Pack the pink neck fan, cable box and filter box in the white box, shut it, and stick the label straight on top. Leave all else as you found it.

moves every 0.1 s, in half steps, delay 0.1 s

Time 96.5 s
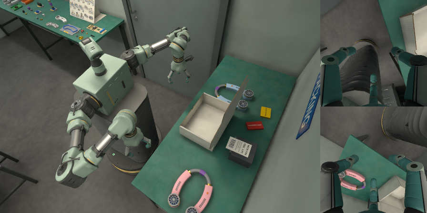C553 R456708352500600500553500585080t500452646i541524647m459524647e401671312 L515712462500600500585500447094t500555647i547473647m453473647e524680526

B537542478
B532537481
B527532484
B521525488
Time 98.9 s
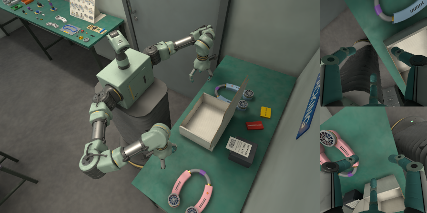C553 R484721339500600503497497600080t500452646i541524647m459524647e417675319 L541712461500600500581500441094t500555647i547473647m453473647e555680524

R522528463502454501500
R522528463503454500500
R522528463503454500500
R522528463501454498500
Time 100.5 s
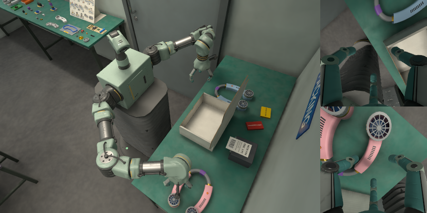C553 R497738317494600504420492559080t500452646i541524647m459524647e430678322 L541712461500600500581500441094t500555647i547473647m453473647e555680524

hold
hold
R499516502
R499538502
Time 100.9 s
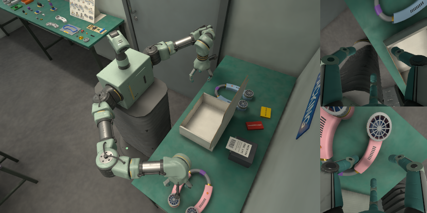C553 R497738317494600504419493558080t500452646i541524647m459524647e430678322 L541712461500600500581500441094t500555647i547473647m453473647e555680524

R499562502
R499572502
R499568502
R499554502
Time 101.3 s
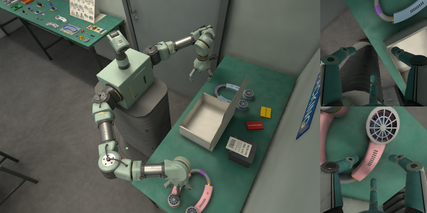C553 R497750318494600504419493559080t500452646i541524647m459524647e430685321 L541712461500600500581500441094t500555647i547473647m453473647e555680524

R499530502
R499512502
hold
hold
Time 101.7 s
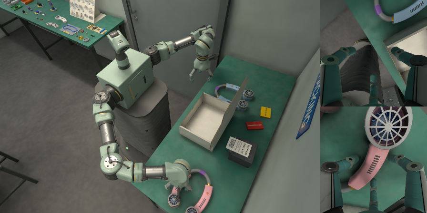C553 R497754318494600504419493559080t500452646i541524647m459524647e430687321 L541712461500600500581500441094t500555647i547473647m453473647e555680524

hold
Rt500508500i493496500m507496500
Rt500512500i490494500m510494500
Rt500512500i490494500m510494500
Rt500512500i489494500m511494500
Rt500511500i489494500m511494500
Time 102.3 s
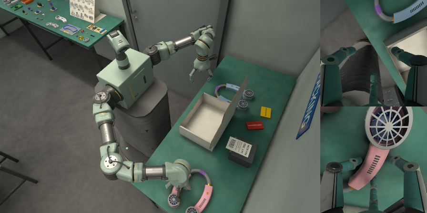C553 R497754318494600504419493559060t500463647i533519647m467519647e430687321 L541712461500600500581500441094t500555647i547473647m453473647e555680524

Rt500506498i491495497m509495497
Rt500516493i481488490m520487490
Rt500527486i470481480m531480479
Rt500531485i472480481m529479480
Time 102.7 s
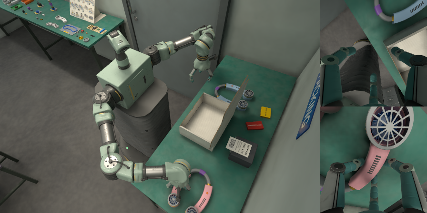C553 R497754318494600504419493559039t500468646i520515644m479516644e430687321 L541712461500600500581500441094t500555647i547473647m453473647e555680524

Rt500535483i478479484m523477483
R499486502i486478489m516476487
R497468503t500533485i487477489m514475487
R489444512t500533484i488476488
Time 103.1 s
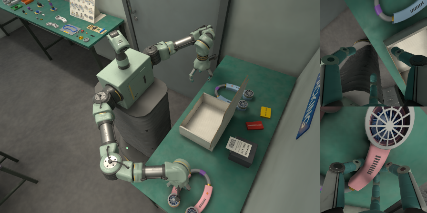C553 R497754318495600503419494559031t500468646i511515641m488516642e430687321 L541712461500600500581500441094t500555647i547473647m453473647e555680524

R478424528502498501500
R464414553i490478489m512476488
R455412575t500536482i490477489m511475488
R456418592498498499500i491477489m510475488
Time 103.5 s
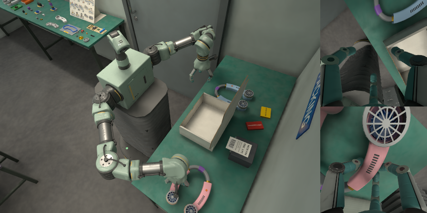C553 R494744321494600504419492558030t500466647i511513641m488514642e427681320 L541712461500600500581500441094t500555647i547473647m453473647e555680524

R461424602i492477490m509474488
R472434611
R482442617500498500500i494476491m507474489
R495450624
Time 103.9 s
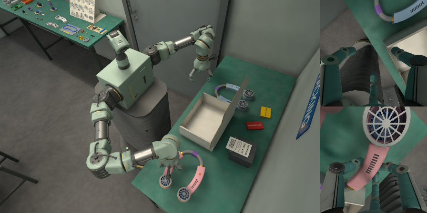C553 R487730340494600504418493557029t500466646i511513642m489513641e423674321 L541712461500600500581500441094t500555647i547473647m453473647e555680524

R504458626t500525488i479488484m521489485
R517468626t500485509i515514510m485513511
R525474623i516513510m483513511
R521484588t500484507i515512508m485512508
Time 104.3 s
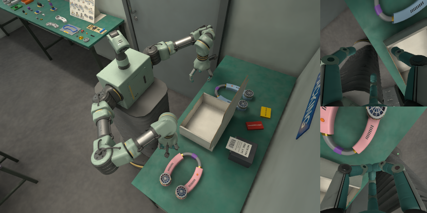C553 R488723359494600503418493557001t500490640i508501639m493500638e430671323 L541712461500600500581500441094t500555647i547473647m453473647e555680524

hold
R501496511m498504501
hold
R496498499i501501500
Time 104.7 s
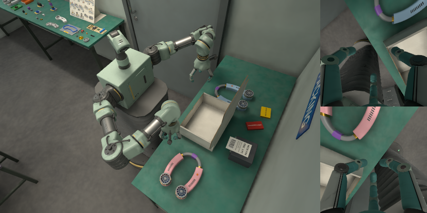C553 R491722370494600503418493557035t500474647i522512647m478512646e438670326 L541712461500600500581500441094t500555647i547473647m453473647e555680524

R495504490t500491500i508505500m492505500
R496512478500502500500t500483500i515509500m485509500
R494526455500504500500t500480500i517511500m482510500
R493536435500506500500
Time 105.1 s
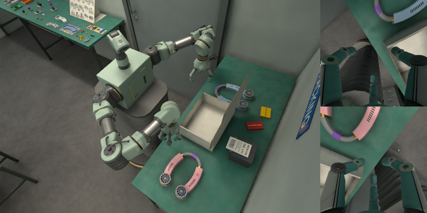C553 R491723368494600504418493557058t500462647i532518647m468518647e436672325 L541712461500600500581500441094t500555647i547473647m453473647e555680524

R491546420500506500500i507504500
R490550409500506500500
R488550410500506500500m499501500
R490546417498508499500
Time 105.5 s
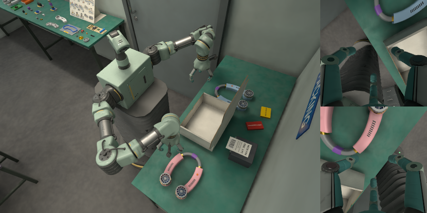C553 R490730356494600504420492560079t500452647i541524647m459523647e431675322 L541712461500600500581500441094t500555647i547473647m453473647e555680524

R493536435498506499500
R494526452498504499500
R495516472
R496506486
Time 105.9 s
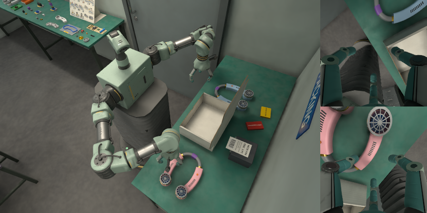C553 R489737344494600505422493562080t500452647i541524647m458524647e425679320 L541712461500600500581500441094t500555647i547473647m453473647e555680524

hold
hold
hold
R499510502
R499524502
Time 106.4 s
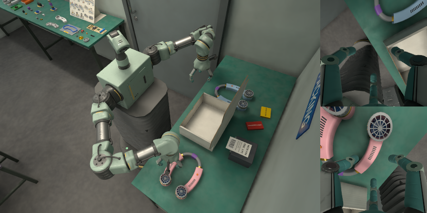C553 R489738342494600504422493563080t500452647i541524647m458524647e424680320 L541712461500600500581500441094t500555647i547473647m453473647e555680524

R499544502
R497554500
R497558500
R498556499
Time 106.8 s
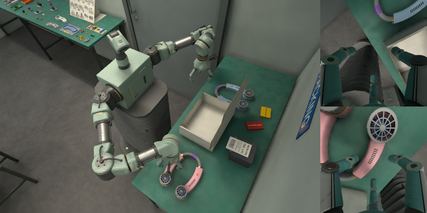C553 R489746342494600504422493563080t500452647i541524647m458524647e424683320 L541712461500600500581500441094t500555647i547473647m453473647e555680524

R499546502
R499534502
R499520502
hold
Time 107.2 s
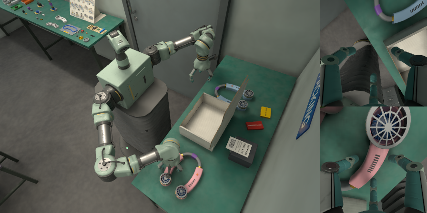C553 R489754342494600504422493563080t500452647i541524647m458524647e425689319 L541712461500600500581500441094t500555647i547473647m453473647e555680524

hold
hold
Rt500504500i496498500m504498500
Rt500512500i490494500m511494500
Rt500512500i490494500
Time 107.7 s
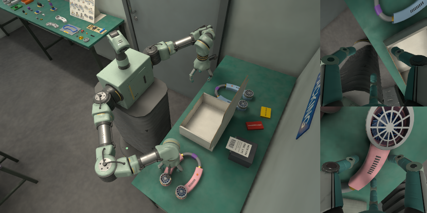C553 R489754342494600504422493563071t500457647i538522647m462522647e425689319 L541712461500600500581500441094t500555647i547473647m453473647e555680524

Rt500512500i489494500m511494500
Rt500512500i489494500m511494500
Rt500504499i494497498m506497498
Rt500514495i484490493m517490493
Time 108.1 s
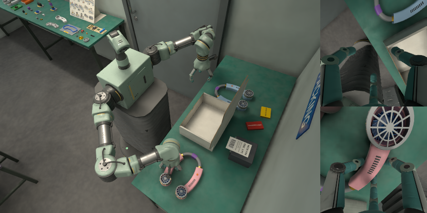C553 R489754342495600504422493563048t500467647i527516647m473517647e425689319 L541712461500600500581500441094t500555647i547473647m453473647e555680524

Rt500525488i472482483m529482483
Rt500532484i468479479m533478478
R497496500t500532484i476479483m524478482
R497492500t500533483i486479487m515477486
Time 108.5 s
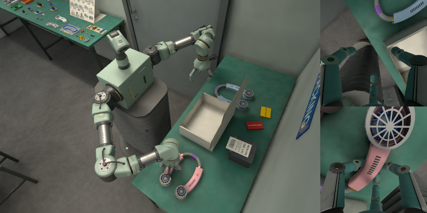C553 R489754342495600504422494563030t500468646i511515641m489516642e424689319 L541712461500600500581500441094t500555647i547473647m453473647e555680524

R499478502t500531485i490478489m512476487
R499458504i490477489m512475487
R494432519
R491412537t500532484i492478490m510476488
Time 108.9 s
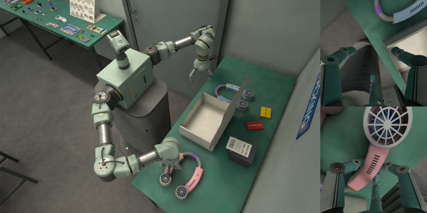C553 R488751342494600504422493563030t500467646i511513641m489514641e424688319 L541712461500600500581500441094t500555647i547473647m453473647e555680524

R488400562i493478491m508476490
R492400578
R500406591t500534483i495478492m506476490
R511416600
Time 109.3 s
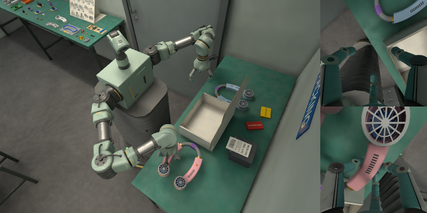C553 R487733354494600504422493563029t500465646i511512641m489513641e427678321 L541712461500600500581500441094t500555647i547473647m453473647e555680524

R524428606t500535483i497478493m505476491
R537440610i498478493m504475492
R548454609
R558464610t500536482i499478493m502475492
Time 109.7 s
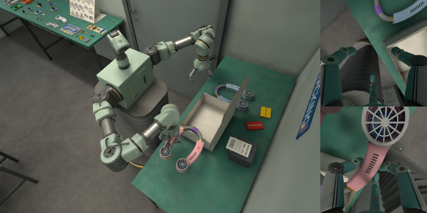C553 R492723370494600504422493563030t500465646i512511641m488512641e437673325 L541712461500600500581500441094t500555647i547473647m453473647e555680524

R565474608501498498500i500478493m501474491
R572480606
R576488601i500477493m501475492
R579494598498496499500
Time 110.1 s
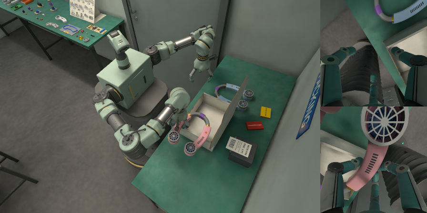C553 R503719388494600505422492562030t500464646i512511641m488512641e455669335 L541712461500600500581500441094t500555647i547473647m453473647e555680524

R584498595
R584500592498496499500
R581500584500496497500
R573502575500496497500
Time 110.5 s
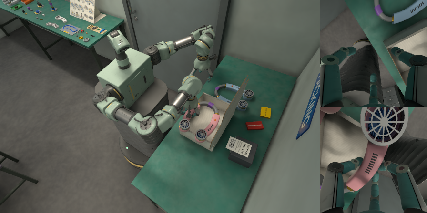C553 R520720407493600504420492560030t500464646i512510641m488512641e475668354 L541712461500600500581500441094t500555647i547473647m453473647e555680524

R557500556500496497500i500478494m500476493
R541500541
R521498521
R508498509
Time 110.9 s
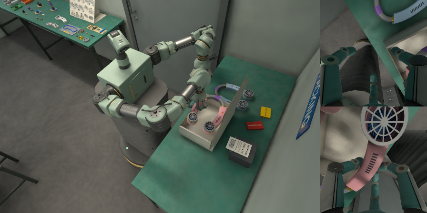C553 R528720415493600505419492559030t500464646i512510642m488512642e480668363 L541712461500600500581500441094t500555647i547473647m453473647e555680524

hold
R497496500
hold
R497498500t500537481m500476493
R500516497
R504540495
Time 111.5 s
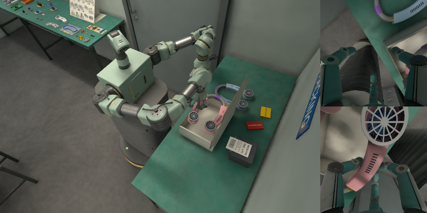C553 R529720415494600505419492559030t500464646i512510642m488512642e481668365 L541712461500600500581500441094t500555647i547473647m453473647e555680524

R508572491498498499500
R512592489
R509604489e511580494
R507602492
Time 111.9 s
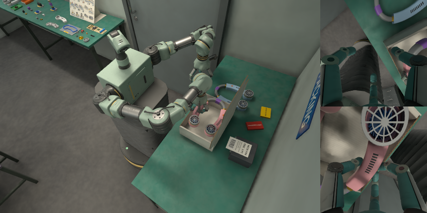C553 R531731414494600504419492558030t500464646i512510642m488511642e483675364 L541712461500600500581500441094t500555647i547473647m453473647e555680524

R501590496
R500576497
R498556499
R497540500
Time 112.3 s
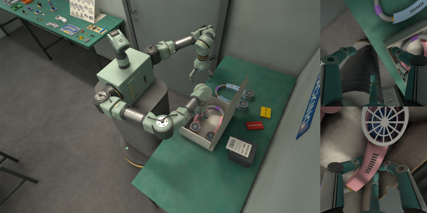C553 R532748413493600504419492558030t500464646i512510642m488511642e484687363 L541712461500600500581500441094t500555647i547473647m453473647e555679524

R497522500
hold
hold
hold
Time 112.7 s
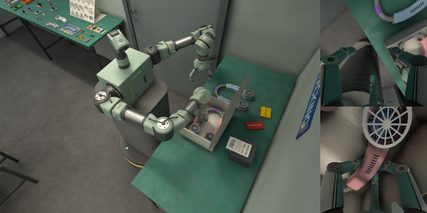C553 R532754413494600504419493558030t500464646i512511642m487512643e484691363 L541712461500600500581500441094t500555647i547473647m453473647e555679524

hold
hold
hold
hold
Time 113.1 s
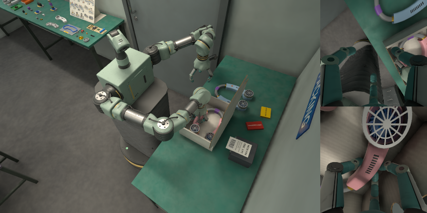C553 R532754413495600504419494558030t500464646i512511642m487512643e484691363 L541712461500600500581500441094t500555647i547473647m453473647e555679524

R498496499503500505500t500531486i500482495m502481494 L508500515500494500500t500497500i498502500m502502500
R500496497506500508500t500512496i500493498m502495498 L521504534500486500500t500495500i494503500m506503500
R503496497509500511500t500499500i501500500m499500500 L539510561500476500500t500483498i479512497m521512497
R503494497509500511500t500498500i502501500m498500500 L552512580500470500500t500497499i495503499m505503499
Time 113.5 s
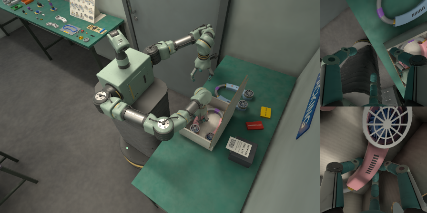C553 R532753413492600505419490558032t500464645i512512642m487513643e484691363 L544713464500600500583500445085t500551647i544475647m456475647e554680527

R503494497508500509500t500497500i503500500m496500500 L564516594500466500500t500503500i504498500m496498500
R504488495506500508500t500497500i504500500m496500500 L569516600500462500500
R505472494505500507500t500490501i519507502m482507502 L571518605501460498500
R508450491t500493501i524509503m477508503 L572518606501458498500
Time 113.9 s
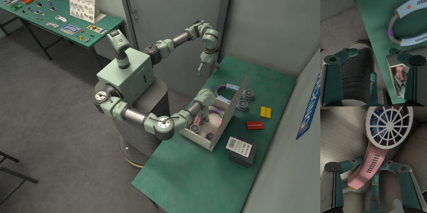C553 R533753413486599510420483557041t500460646i516515643m483515643e485691364 L555716480499600500593501463083t500550647i542476647m457476647e547682543

R509422489t500497501i524508502m476508502 L572518606501460498500t500501500
R511402488t500503500i510503501m490503501 L571516605500460497500
R507384483t500504500i501500501m499500501 L566516601501462498500
R498378475498500499500i497499501 L560514590501466498500
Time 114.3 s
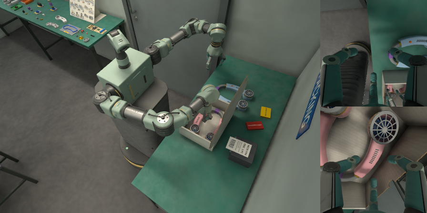C553 R535740411485598510420482557074t500456647i539522646m460523646e485683365 L568719498499600500599501486085t500551647i544475647m456475647e538685555

R470388455497500495500m503498500 L547512571501472498500
R439406436495500493500m502499500 L533506550501480498500
R410432421495500493500 L516502527
R395450416495500493500e416476402
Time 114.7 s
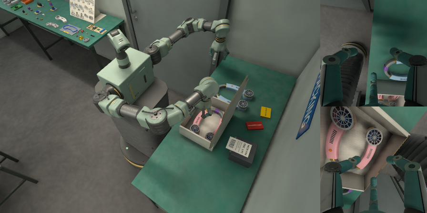C553 R528721401488599508420486558069t500458647i537521647m464521647e476668357 L576722511499600500600501503085t500551647i544475647m456475647e533686561

R390466416497500495500
R388476418497500495500
R387482419495500496500
R384486420495500496500
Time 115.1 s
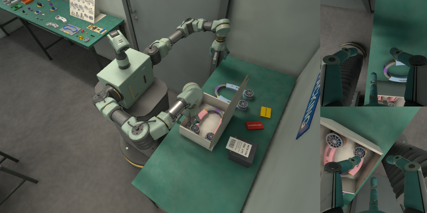C553 R510716387492600506419490558068t500458647i537521647m464521647e459666340 L576722511500600500600500503085t500551647i544475647m456475647e533687561

R383490418495500496500 L497496500
R383492418495500496500
R386492418495500496500
R386492418
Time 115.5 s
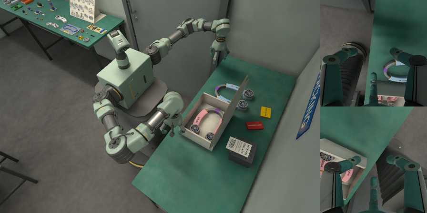C553 R493715374495600504419494558068t500458647i537521647m464521647e444666330 L576722511500600500600500503085t500551647i544475647m456475647e533687561

R384492420497500497500
R384492420497500497500
R392488423497500495500
R402488430497500495500
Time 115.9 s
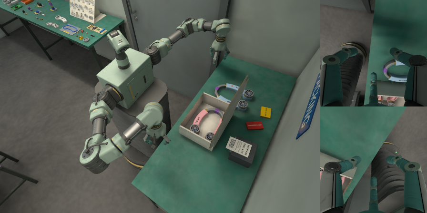C553 R471713359498600502419497558068t500458647i537521647m464521647e414667321 L576722511500600500600500503085t500551647i544475647m456475647e533687561

R421488444
R441490459497500497500
R467494477
R485496490
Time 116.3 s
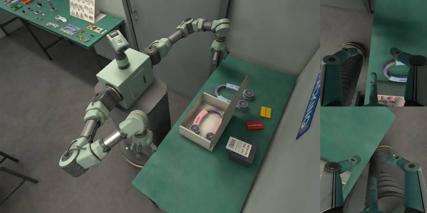C553 R460712351500600501419500558068t500458647i537521647m464521647e400668320 L576722511500600500600500503085t500551647i544475647m456475647e533687561

hold
hold
B500500499
B500504493
B499512483
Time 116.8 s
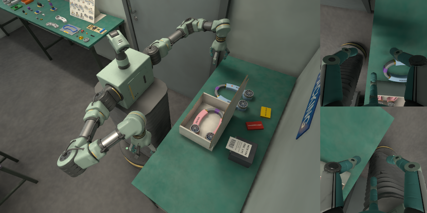C553 R460712350500600500419500559068t500458647i537521647m464521647e397668321 L576722511500600501600500503085t500551647i544475647m456475647e534687561

B498522469
B498530456
B498538444
B498545434
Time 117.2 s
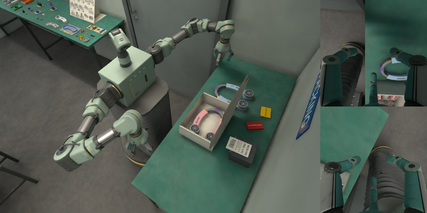C553 R454712355500600500425500566068t500458647i537521647m464521647e388668334 L585721504500600501600500494085t500551647i544475647m456475647e550687557

B498550426
B499554421
B499556417
B499557416
